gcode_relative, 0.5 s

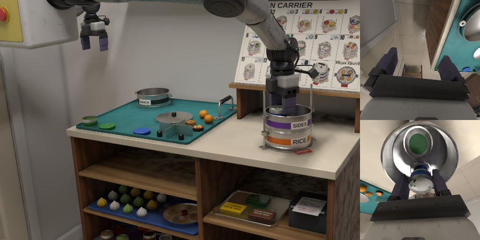R 440 -602 119, 0 0 -100, -48 -88 0, 53. L 559 300 239, 0 0 -100, 0 -100 0, 94. Base. Camera -860 -1215 532, 76 58 -29, 60 -80 -5

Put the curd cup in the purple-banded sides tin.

T1 G91 G1 X-0.6 Y0.4 Z-27.1 A0.0 B0.0 C0.0 S47.5
